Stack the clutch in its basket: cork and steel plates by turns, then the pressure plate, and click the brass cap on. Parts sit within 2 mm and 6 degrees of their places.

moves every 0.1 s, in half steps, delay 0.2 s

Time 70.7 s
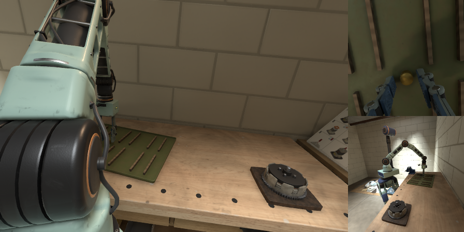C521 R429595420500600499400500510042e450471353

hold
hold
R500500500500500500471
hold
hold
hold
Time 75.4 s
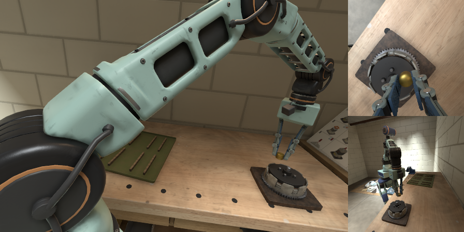C521 R605567368500600500424500565023e527475328

R516526498
R503516500
hold
hold
hold
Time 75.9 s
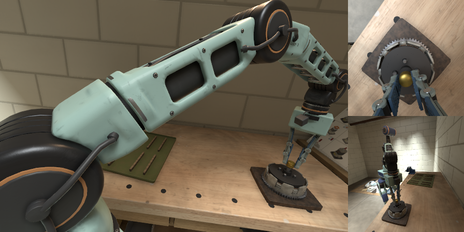C521 R612572365500600500424500565023e534485327

R500504500
R500506500
R500510500
R500512500
R500512500
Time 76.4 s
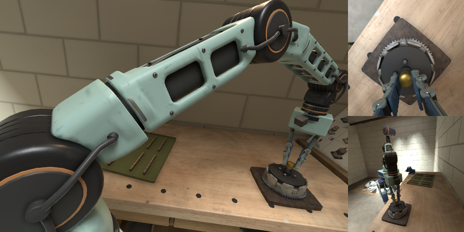C521 R612573365500600500424500565023e534485327

R500512500
R500514500
R500516500
R501516499
R501520499
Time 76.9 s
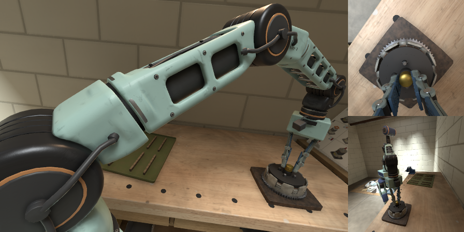C521 R612576365500600500424500565023e535486328

hold
hold
R501516499
hold
R501512499
R501504499
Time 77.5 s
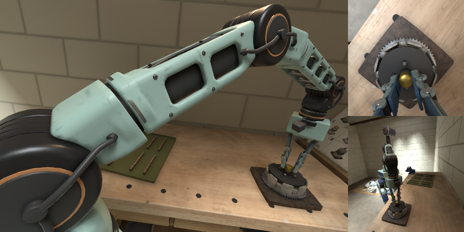C521 R612577366501600501424500565023e535486328

R501494499
hold
R500492497
hold
hold
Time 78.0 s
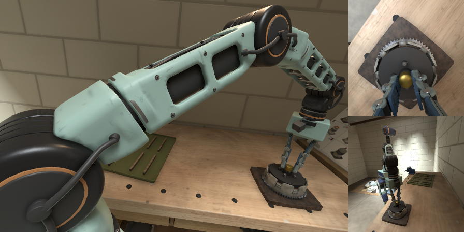C521 R612577366500600500424500565023e535486328

R501492499500502500523
hold
R499498499
hold
hold
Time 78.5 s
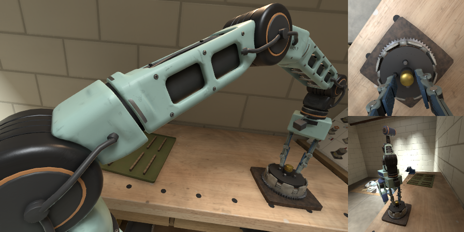C521 R612576365500600500424500565043e535486327

hold
R500490500
R500468500
R499442499
R494422497
R486416492
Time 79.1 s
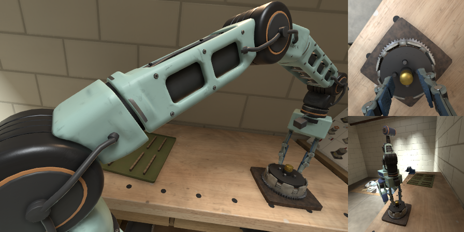C521 R612573365500600500424500565046e534485327

R474420486
R471434484499498501500
R477452486
R486472492
hold
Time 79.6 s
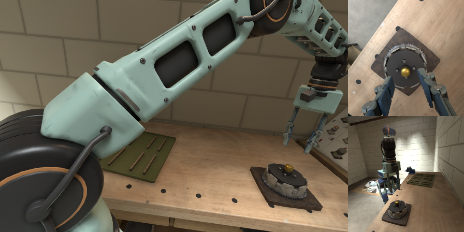C521 R607553363501600500424500565046e529474324

R499498499
hold
hold
hold
hold
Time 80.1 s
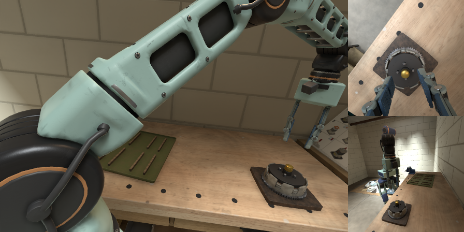C521 R605549362500600500424500565046e527471323

hold
hold
hold
hold
hold
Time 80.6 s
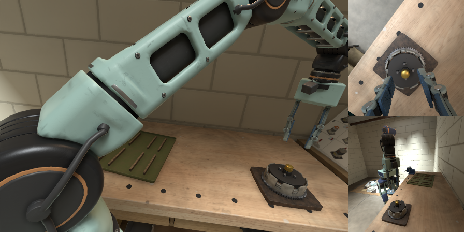C521 R605549362500600500424500565046e527471323

hold
hold
hold
hold
hold
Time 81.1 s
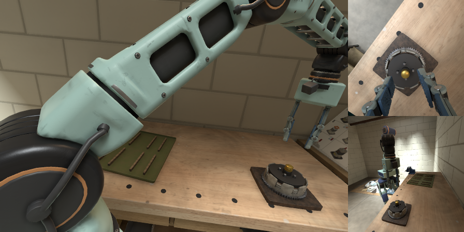C521 R605549362500600500424500565046e527471323

done
